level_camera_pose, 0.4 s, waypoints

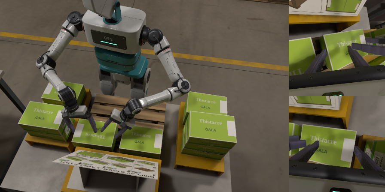R -325 1156 558, 20 93 -30, -96 24 11, 127. L -179 1145 538, -55 82 -16, -83 -51 22, 77. Base. Camera 2068, 1 82 57, 100 -1 0
R419789390520593470404524511127 L455786385445582484417449522077 B500500500

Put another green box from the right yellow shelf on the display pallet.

R425789389520593470404525511127 L458771384445582484417449522078
